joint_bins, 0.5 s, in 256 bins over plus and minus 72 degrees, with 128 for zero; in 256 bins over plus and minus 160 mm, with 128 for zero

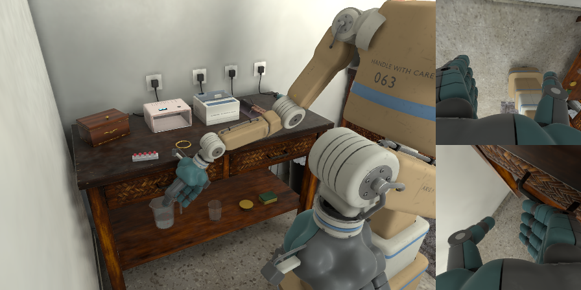R joints 16 21 67 6 -50 153, 616 -450 57, 53 -23 -82, -77 -53 -35, 59, tips 0 -45 180, 43 40 183, 14 40 183, -14 40 183, -43 40 183. L joints 54 16 64 18 -116 100, 654 244 332, 0 0 -100, 0 -100 0, 156, tips 0 97 180, 43 -93 183, 14 -93 183, -14 -93 183, -43 -93 183. Torso joints 528. Camera 935 413 783, -45 -75 -48, -86 51 0

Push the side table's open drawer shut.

127 120 143 117 115 133 154 128 115 128 128 143 127 128 140 128 128 140 128 128 141 128 128 128 128 128 128 128 255 128 128 128 128 128 128 128 128 128 128 128 128 128 128 128 128
